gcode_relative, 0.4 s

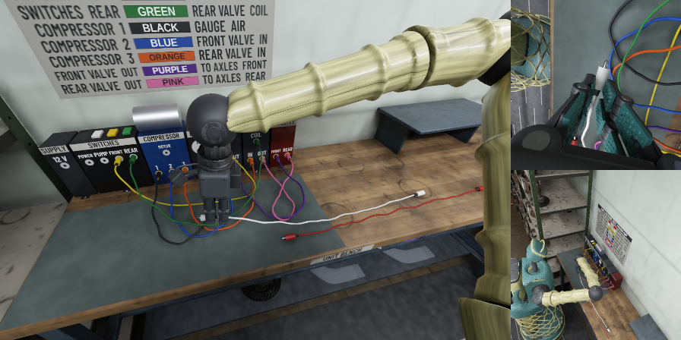R 464 60 113, 0 9 -100, 100 0 0, 13. Head -4 39. Camera 136 -6 499, 78 -5 -62, -7 -100 0

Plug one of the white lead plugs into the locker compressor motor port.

G91 G1 X34.0 Y33.0 Z16.1 A-0.2 B0.4 C-16.3 S0.0
